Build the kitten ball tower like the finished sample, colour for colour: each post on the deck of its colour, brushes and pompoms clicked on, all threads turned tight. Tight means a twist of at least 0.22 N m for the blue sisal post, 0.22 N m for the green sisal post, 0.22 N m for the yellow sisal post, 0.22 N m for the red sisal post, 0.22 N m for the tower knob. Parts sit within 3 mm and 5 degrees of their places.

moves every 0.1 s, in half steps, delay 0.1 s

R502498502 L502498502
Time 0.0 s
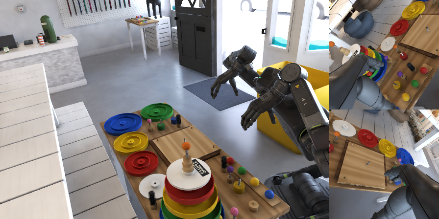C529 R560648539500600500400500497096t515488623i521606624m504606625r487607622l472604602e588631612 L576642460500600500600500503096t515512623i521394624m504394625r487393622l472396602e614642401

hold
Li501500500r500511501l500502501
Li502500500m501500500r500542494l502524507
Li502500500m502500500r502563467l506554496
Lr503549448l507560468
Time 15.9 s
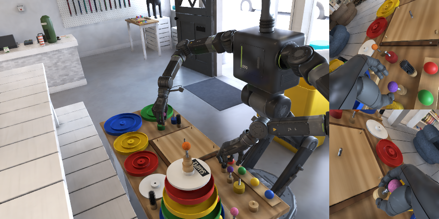C529 R480688554499600500461500408020t515529624i524565625m506563625r490542556l478542551e518613643 L549686457500600500595500469040t515480624i524426625m507426625r490460566l479461560e636613411

R611494419500468498500
R609494419500468500500
R613498418500468500500e473532444
R611502419500470498500e474536434
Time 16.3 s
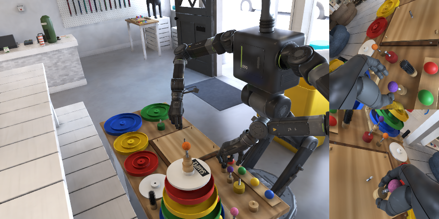C529 R505687535499600500485500401020t515529624i524565625m506563625r490543556l478542551e513621633 L549686457500600500595500469040t515480624i524426625m507426625r490460566l479461560e636613411

R609504419500470498500e476540423
R610510421500470498500e481548416
R604520426498470500500e488550413
R593530432498472500500
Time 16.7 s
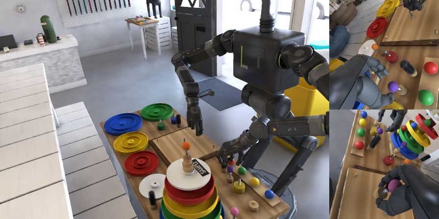C529 R525688521500600500504500400020t515529624i524565625m506563625r490543556l478542551e509627621 L549686457500600500595500469040t515480624i524426625m507426625r490460566l479461560e636613411

R563536454500478500500
R531538480500486500500
R508524497
R500508502
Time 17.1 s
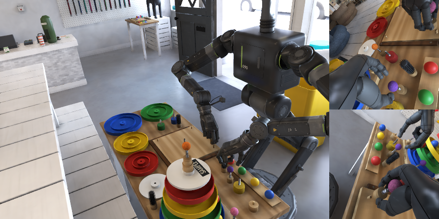C529 R539695511500600500520500402020t515529624i524565625m506563625r490543556l478542551e509635608 L549686456500600500595500469040t515480624i524426625m507426625r490460566l479461560e636613411

hold
hold
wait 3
R499500504
hold
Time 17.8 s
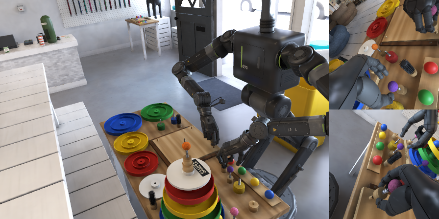C529 R539697511500600500520500402020t515529624i524565625m506563625r490543556l478542551e510636608 L549686457500600500595500469040t515480624i524426625m507426625r490460566l479461560e636613411

hold
hold
R501500504
R503502508
R506502509
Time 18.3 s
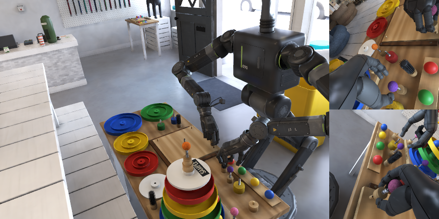C529 R539697511500600500520500402020t515529624i524565625m506563625r490543556l478542551e510636608 L549686457500600500595500469040t515480624i524426625m507426625r490460566l479461560e636613411

R506502511
R506504509
R503508508
R501510504
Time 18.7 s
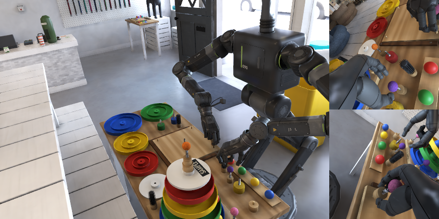C529 R540698513500600500520500402020t515529624i524565625m506563625r490543556l478542551e510636610 L549686457500600500595500469040t515480624i524426625m507426625r490460566l479461560e636613411

R498510502
R500510500
R500510500
R500512502
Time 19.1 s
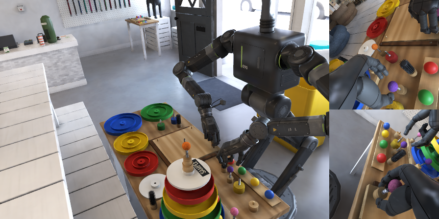C529 R540700513500600500520500402020t515529624i524565625m506563625r490543556l478542551e511638610 L549686457500600500595500469040t515480624i524426625m507426625r490460566l479461560e636613411

R498512502
R500510502
R500506502t501523492m500490497
hold
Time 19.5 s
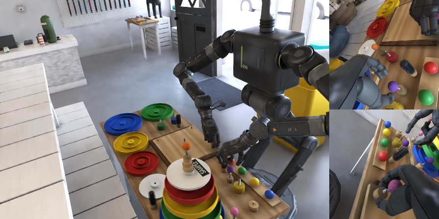C529 R540703513500600500520500402020t515529624i524565625m506563625r490543556l478542551e512639610 L549686457500600500595500469040t515480624i524426625m507426625r490460566l479461560e636613411

hold
R500504502
R498508502t504531487i498483493m500485493
R498510502t504533486i498482493m500484492
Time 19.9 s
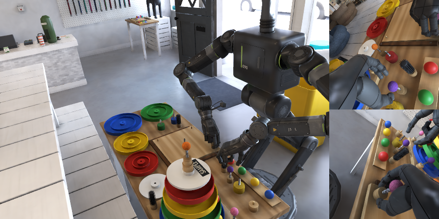C529 R540703513500600500520500402020t514529624i524564625m506564625r490543556l478542551e512639610 L549686457500600500595500469040t515480624i524426625m507426625r490460566l479461560e636613411

R499514504
Rm499485493
hold
Rt506533485
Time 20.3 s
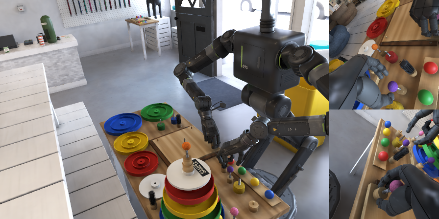C529 R540703513500600499520499402018t513530624i525563625m505563624r490543556l478542551e512639610 L549686457500600500595500469040t515480624i524426625m507426625r490460566l479461560e636613411

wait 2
R499514504
R499518504
R499520504
R499520504t505534486i496484495
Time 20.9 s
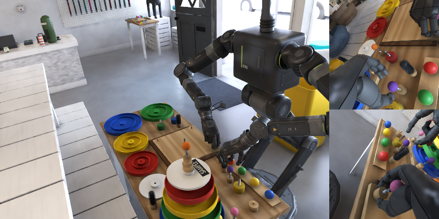C529 R540704513500600499521499402018t513529623i525563624m505562624r490543556l478542551e512639610 L549686457500600500595500469040t515480624i524426625m507426625r490460566l479461560e636613411

R499520504
hold
hold
R499524504
R499526506
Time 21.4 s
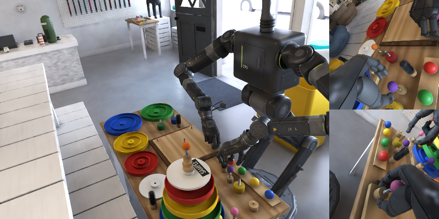C529 R540704512500600499521499402018t513530623i524564625m505563624r490543556l478542551e512639609 L549686457500600500595500469040t515480624i524426625m507426625r490460566l479461560e636613411

R499526506
hold
hold
hold
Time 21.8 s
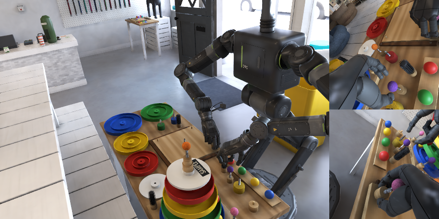C529 R540705512500600498521499402017t513530623i524563625m505562624r490543556l478542551e512640609 L549686457500600500595500469040t515480624i524426625m507426625r490460566l479461560e636613411

R499510506t503518495i499492498m501492498
R499500506t501500500i500499500m500499500
R499500504t500499500i500501500m500501500
R499500504502498500500t500499500i499501500
